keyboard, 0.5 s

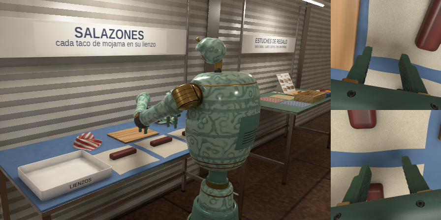R 58 558 1814, 1 100 -1, -82 1 58, 48. L -132 558 1691, 0 100 0, 70 0 -71, 43. Base. Camera 643, 1 24 97, 100 -2 0

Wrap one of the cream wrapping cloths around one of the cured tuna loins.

R> a51 f16 w4 e8 x10 L> a8 f17 w6 q1 x3
